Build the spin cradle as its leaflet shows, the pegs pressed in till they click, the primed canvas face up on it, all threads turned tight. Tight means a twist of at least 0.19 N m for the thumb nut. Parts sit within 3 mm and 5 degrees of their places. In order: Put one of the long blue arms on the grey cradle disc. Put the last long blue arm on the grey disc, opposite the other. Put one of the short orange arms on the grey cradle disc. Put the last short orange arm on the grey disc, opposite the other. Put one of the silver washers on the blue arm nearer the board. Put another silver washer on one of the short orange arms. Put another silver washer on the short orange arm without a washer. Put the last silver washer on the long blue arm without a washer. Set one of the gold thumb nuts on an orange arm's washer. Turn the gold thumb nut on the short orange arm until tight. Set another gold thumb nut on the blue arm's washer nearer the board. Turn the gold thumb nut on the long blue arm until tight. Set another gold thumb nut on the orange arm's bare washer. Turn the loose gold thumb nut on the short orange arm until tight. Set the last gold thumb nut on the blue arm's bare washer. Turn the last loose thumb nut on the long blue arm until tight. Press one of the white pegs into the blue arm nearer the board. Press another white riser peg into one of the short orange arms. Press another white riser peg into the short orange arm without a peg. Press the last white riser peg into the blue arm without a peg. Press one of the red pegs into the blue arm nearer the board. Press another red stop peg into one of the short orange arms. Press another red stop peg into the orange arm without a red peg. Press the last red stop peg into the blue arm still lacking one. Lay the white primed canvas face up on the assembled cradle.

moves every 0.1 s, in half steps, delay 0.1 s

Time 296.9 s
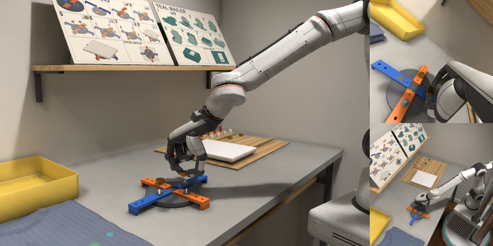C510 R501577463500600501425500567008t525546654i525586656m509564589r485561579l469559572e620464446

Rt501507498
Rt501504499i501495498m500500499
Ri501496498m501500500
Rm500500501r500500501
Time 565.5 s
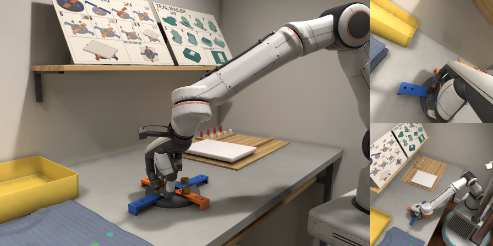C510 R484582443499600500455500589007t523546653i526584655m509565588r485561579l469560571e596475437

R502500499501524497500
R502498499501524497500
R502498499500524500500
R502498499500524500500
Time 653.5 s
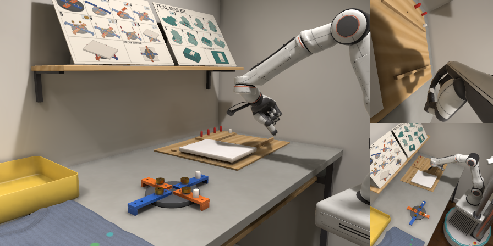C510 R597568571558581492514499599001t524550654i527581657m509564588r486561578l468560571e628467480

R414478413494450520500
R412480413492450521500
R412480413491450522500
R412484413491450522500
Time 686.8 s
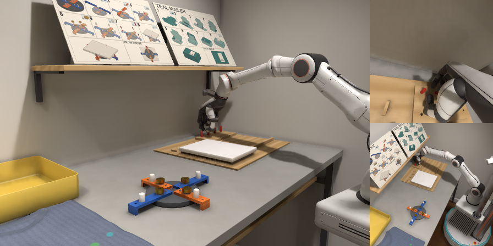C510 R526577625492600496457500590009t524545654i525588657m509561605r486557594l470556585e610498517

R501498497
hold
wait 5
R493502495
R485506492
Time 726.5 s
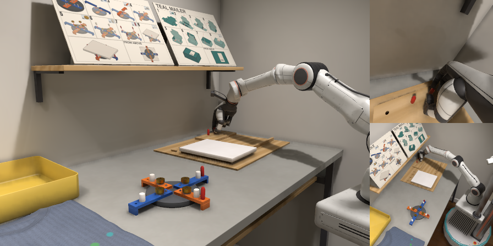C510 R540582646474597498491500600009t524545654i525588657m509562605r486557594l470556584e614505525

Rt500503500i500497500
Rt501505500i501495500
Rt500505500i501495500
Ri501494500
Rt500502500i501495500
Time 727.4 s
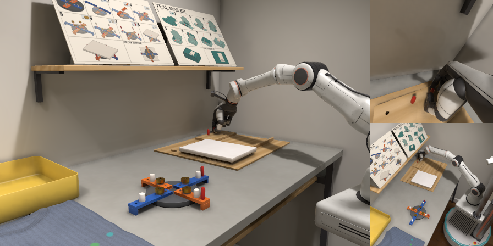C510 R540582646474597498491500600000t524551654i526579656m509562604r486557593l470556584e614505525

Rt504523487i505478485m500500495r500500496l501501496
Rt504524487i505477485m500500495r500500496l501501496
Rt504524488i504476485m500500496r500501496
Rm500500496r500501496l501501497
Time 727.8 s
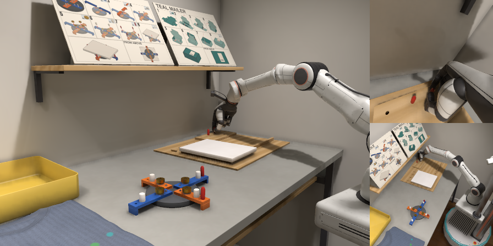C510 R540582646474597498491500600000t524552653i526579656m509562598r486557588l470557579e614505525

Rm500500496r500501496l500501497
Rm500500496r500501496l500501497
R502496499m500500496r500501496l500501497
R501484497
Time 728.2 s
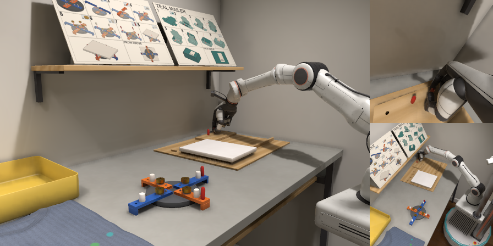C510 R540582646474597498491500600000t524552654i526579657m509562593r486558583l469558575e614505525

R500466496m500501497r499502498l500501498
R494444483500494500500
R486434462500486500500
R475442430500474500500m500501500r500502498
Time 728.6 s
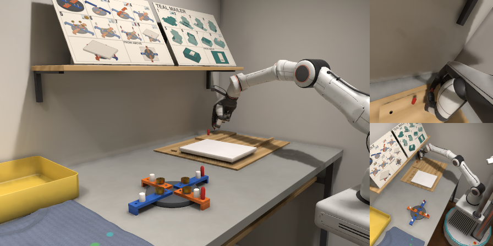C510 R539573643474597497487500599000t524552654i526579657m509563589r485560580l469559573e615503524

R465462404498464501500
R458472389498458501500
R458476385498458501500
R457478383498456501500
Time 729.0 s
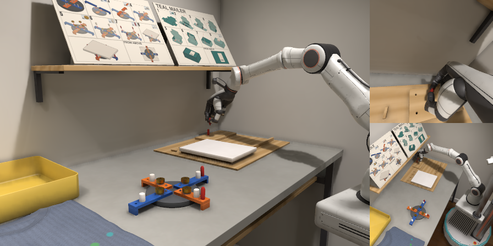C510 R529565619476597490458499591000t524552654i526579657m509564589r486561579l469559572e618487511

R457480387497456499500
R456480386497456499500
R455482384496456502500
R456484386496456502500
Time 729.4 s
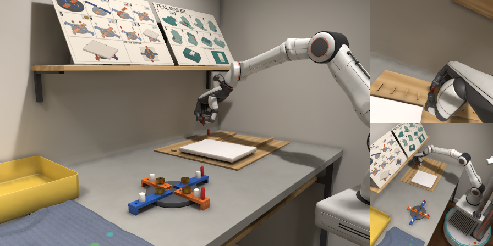C510 R519561593482597484431499572000t524552654i526579657m509564589r486561579l469559572e619480502

R457486387496458500500
R455490384496456500500
R455492382496456502500
R455496382496456502500
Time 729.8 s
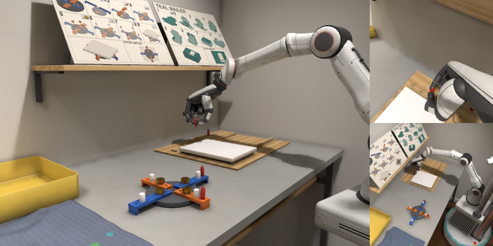C510 R511559571487597479413500550000t524552654i526579657m509564589r486561579l469559572e618478498

R455496382498456501500
R455500384498456501500
R455504384496456500500
R455506384496456500500
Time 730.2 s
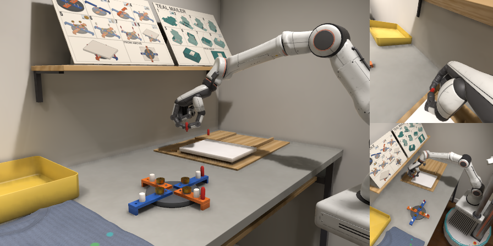C510 R499559542496597476401500515000t524552654i526579657m509564589r486561579l469559572e612478492

R455508384498458501500
R455512384498458501500
R455516384496456500500
R455518384496456500500
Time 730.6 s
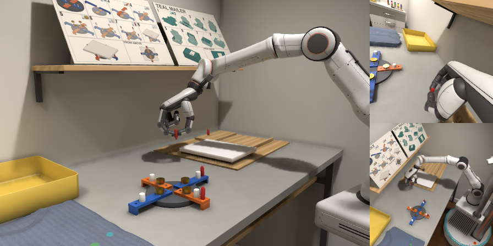C510 R489561517505597475402500482000t524552654i526579657m509564589r486561579l469559572e604482489

R457518383498458501500
R457518383498458501500
R455518384498458501500
R457520387498460501500
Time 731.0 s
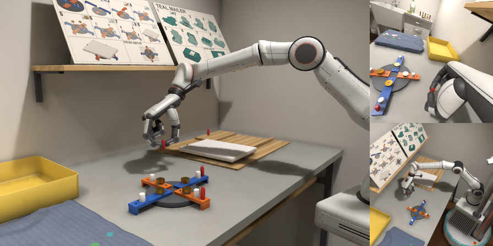C510 R481565495512597478411501454000t524552654i526579657m509564589r486561579l469559572e595488486

R461520390498460501500
R467530407496468500500
R475540430496476500500
R487540464498486501500
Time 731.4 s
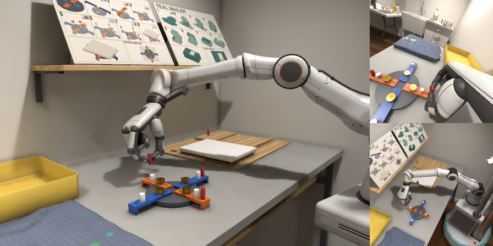C510 R472571473518597482427501432000t524552654i526579657m509564589r486561579l469559572e582501481

R497532488
R503516501
hold
hold
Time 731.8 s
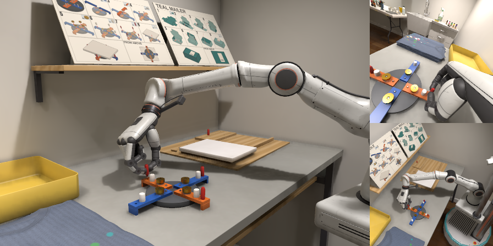C510 R471577470519597482430500429000t524552654i526579657m509564589r486561579l469559572e578506480

hold
R502498499
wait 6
R504496500
hold
hold
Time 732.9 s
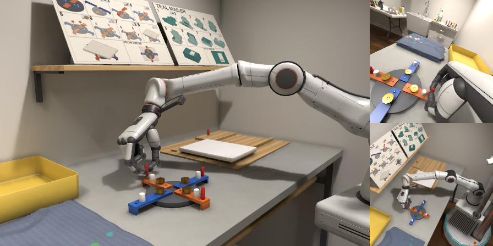C510 R471577470518597482429500429000t524552654i526579657m509564589r486561579l469559572e578505480

R503498501
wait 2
R504502498
R504506500
R504506500
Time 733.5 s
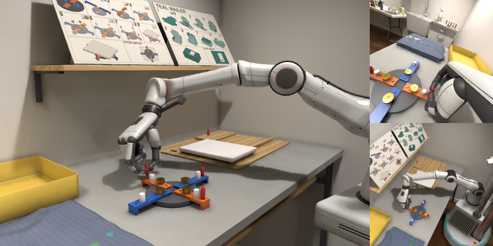C510 R471578470518597482429500429000t524552654i526579657m509564589r486561579l469559572e578505480

R503506501
R502506499
R502506499
R502504499
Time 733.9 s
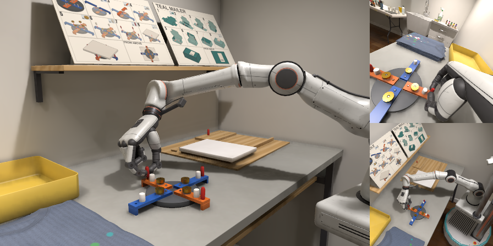C510 R471580470519597482429500429000t524552654i526579657m509564589r486561579l469559572e578506480

R503506501
R502498499
hold
hold
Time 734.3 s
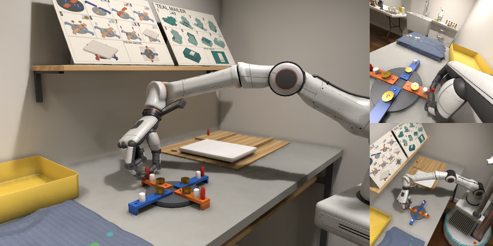C510 R471580470518597482429500429000t525552654i526579657m509564589r486561579l469559572e578506480

R504498500
hold
hold
R503502501
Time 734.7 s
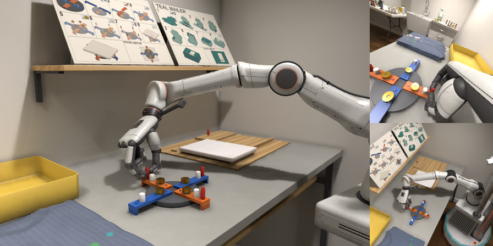C510 R471580470518597482429500429000t525552654i526579657m509564589r486561579l469559572e578506480

R504506500
R504508500
R503510501
hold
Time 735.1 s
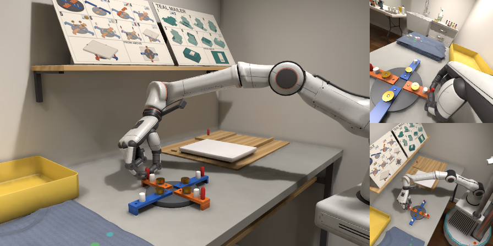C510 R471580470518597482429500429000t525552654i526579657m509564589r486561579l469559572e578505480

R504510500
hold
hold
R504514500
R504518500
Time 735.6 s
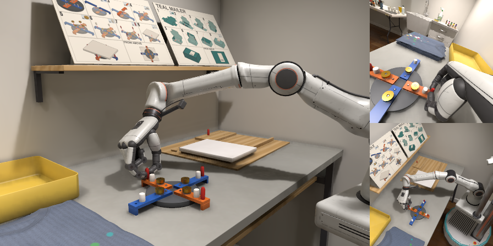C510 R471580470518597482429500429000t525552654i526579656m509564589r486561579l469559572e578506480

R504522500
R504524500
R504524500
R504528500
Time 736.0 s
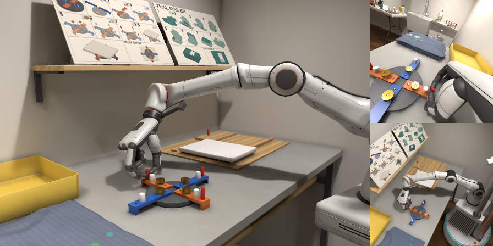C510 R471582470518597481429499429000t525552653i526579656m509564589r486561579l469559572e578506480

hold
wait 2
R504520500
R504512500
R504504500
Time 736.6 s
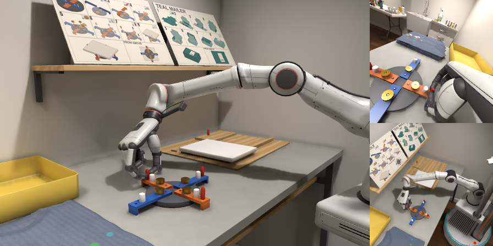C510 R471582470518597482429499429000t525551653i526579656m509564589r486561579l469559572e578506480

R504498500
R504498500
hold
hold
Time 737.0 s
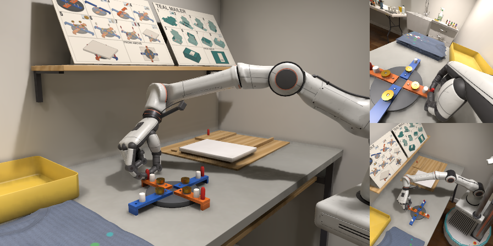C510 R471581470518597482429500429000t525552654i526579656m509564589r486561579l469559572e578506480

Rt501513494i502487493
Rt500499500i500499500
R502498499i500501500
Rt500498500i500502500
Rt500498500i500502500
hold
Ri500501500
Ri500502500m500500502r500499501l500499501
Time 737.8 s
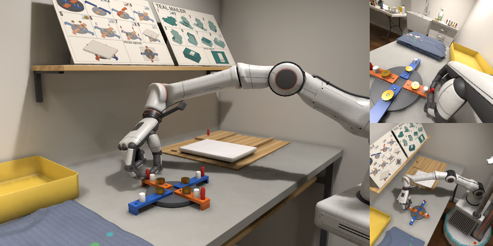C510 R471582470518597482429500429004t525548654i526582657m509564589r486561579l469559572e578506480

Rt500496500i499506500m500499508r500498506l501498505
Rt500498501m500499508r500498505l500498504
R503490501m499500509r500498508l501498507
R503478501m499499507r500500505
R504470498m500498505r500500505l501500504
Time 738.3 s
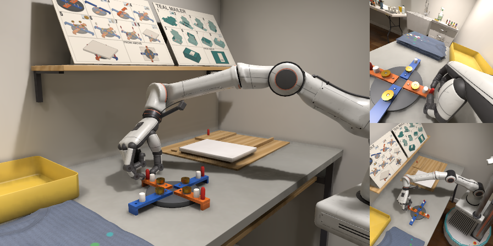C510 R471581470519597482429500429008t525546655i525588657m509563598r486559586l469557578e578506480

R504470498m500500503r500500503l501500502
R502478499m500501503r500500503l500500502
R502488499r500499502l500500502
Rr500499502l500500502
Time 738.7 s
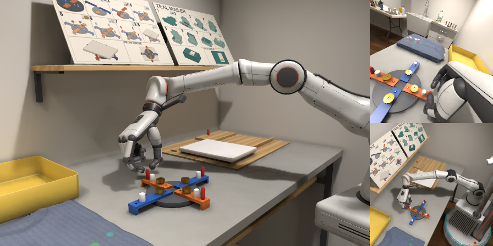C510 R471575470518597482429500429008t525546655i525588657m509562604r486559592l469556583e579505480

hold
Rr500499501l501499501
R503490501t500499500i500500499
R504476505
R510466522500506500500
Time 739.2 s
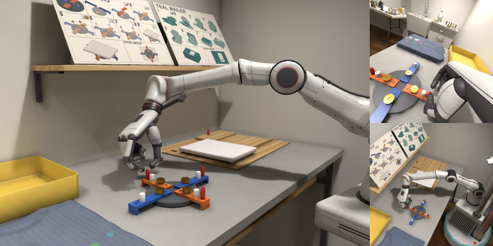C510 R472574470519597482429500429008t525546655i525588656m509562605r486557594l470555585e579504480

R520462546500516500500
R533464573500524500500
R542472597500532500500
R546476611500536500500
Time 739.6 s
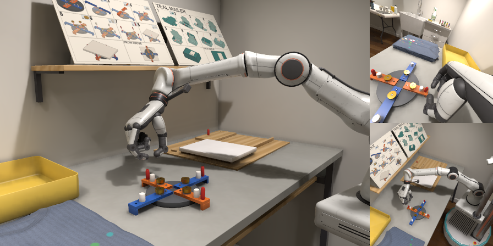C510 R476567483516597479420500440009t525545655i525588656m509562605r486557594l470555585e588494484

R548478614500536500500
R547478613501536502500
R547478613502538499500
R549478616502538499500
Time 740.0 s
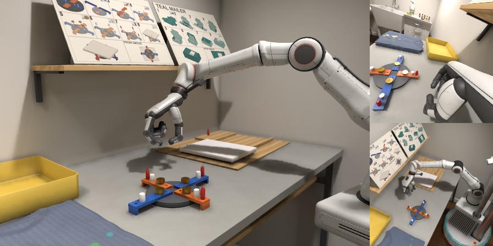C510 R486562508508596475406499465009t525545655i525588656m509562605r486557594l470555585e600485490

R549482616502536499500
R549484616502536499500
R548486614502538499500
R547490613502538499500
